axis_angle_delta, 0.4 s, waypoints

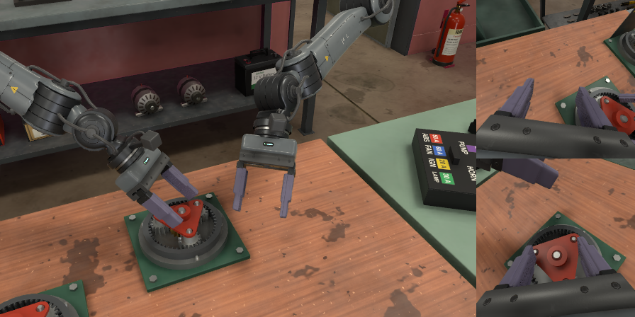R 338 -144 89, 46 56 -69, 77 -64 0, 70. L 438 -30 128, 60 -43 -67, -59 -81 0, 70. Base. Camera 944 -291 658, -74 32 -60, 40 92 0

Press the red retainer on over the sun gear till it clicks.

right position: -0.8 -1.0 7.3; rotation: -0.99 0.16 0.05 0.1
left position: 0.0 0.0 0.0
